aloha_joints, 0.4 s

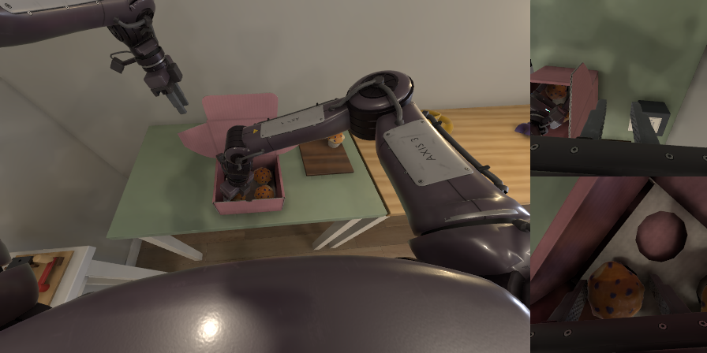R joints 92 4 -116 89 -55 2 132, 432 72 45, 2 16 -99, 68 -72 -11, 79. L joints 123 17 -138 58 -66 53 -140, 634 204 296, 0 -17 -99, 100 -1 0, 31. Torso joints 798. Base. Head -6 57. Camera 127 -5 645, 53 -5 -84, -10 -100 0
[2.139, 0.296, -2.414, 1.018, -1.154, 0.930, -2.441, 0.28, 1.601, 0.072, -2.023, 1.550, -0.954, 0.033, 2.305, 0.72, 0.798, 0.000, 0.000, 0.000, -0.098, 1.000]

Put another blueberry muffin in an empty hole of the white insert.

[2.138, 0.295, -2.414, 1.016, -1.154, 0.931, -2.441, 0.28, 1.601, 0.077, -2.024, 1.551, -0.953, 0.033, 2.301, 0.72, 0.798, 0.000, 0.000, 0.000, -0.097, 1.000]
